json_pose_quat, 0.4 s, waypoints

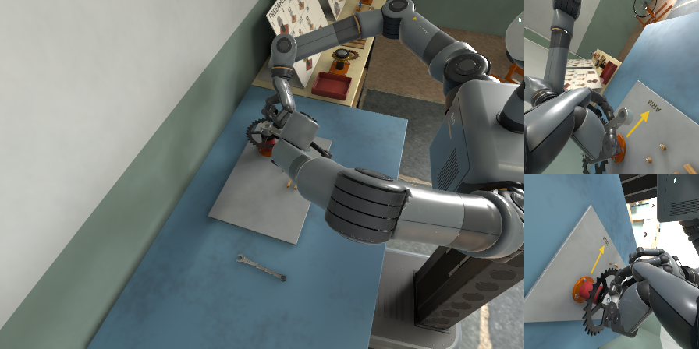R 579 -164 943, 53 47 -70, -79 58 -21, 3, tips 17 33 107, 25 60 109, 6 44 75, -13 40 66. L 488 -105 940, 32 -14 -94, 19 98 -8, 4, tips 17 -31 107, 25 -59 109, 6 -45 63, -13 -42 57. Camera 403 590 1682, 16 -59 -79, -97 -23 -3
{"right": {"position": [0.579, -0.164, 0.943], "rotation": [0.375, -0.451, 0.806, 0.081], "gripper": 0.003, "thumb": [0.017, 0.033, 0.107], "index": [0.025, 0.060, 0.109], "middle": [0.006, 0.044, 0.075], "ring": [-0.013, 0.040, 0.066]}, "left": {"position": [0.488, -0.105, 0.940], "rotation": [0.167, 0.088, 0.980, -0.056], "gripper": 0.004, "thumb": [0.017, -0.031, 0.107], "index": [0.025, -0.059, 0.109], "middle": [0.006, -0.045, 0.063], "ring": [-0.013, -0.042, 0.057]}}

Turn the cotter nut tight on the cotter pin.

{"right": {"position": [0.580, -0.162, 0.942], "rotation": [0.375, -0.451, 0.805, 0.083], "thumb": [0.018, 0.033, 0.107]}, "left": {"position": [0.489, -0.104, 0.938], "rotation": [0.168, 0.088, 0.980, -0.055], "gripper": 0.000, "thumb": [0.018, -0.041, 0.103], "index": [0.024, -0.049, 0.103], "ring": [-0.013, -0.041, 0.058]}}
